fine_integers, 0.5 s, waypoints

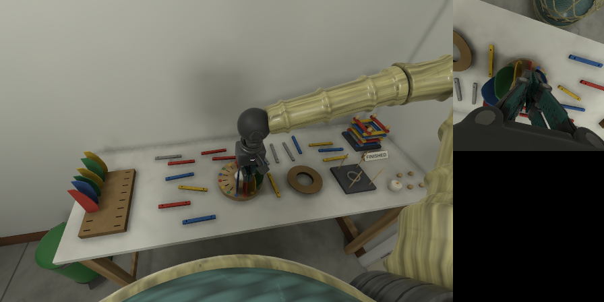R 524 -200 163, 9 -2 -100, 10 99 -1, 2. Base. Camera 127 -22 729, 66 -18 -73, -26 -97 0
52371,-19997,16292,1522,30493,-231,196,0,0,0

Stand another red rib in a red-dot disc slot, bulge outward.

52387,-20042,16266,1523,30508,-224,1696,-2,1,0
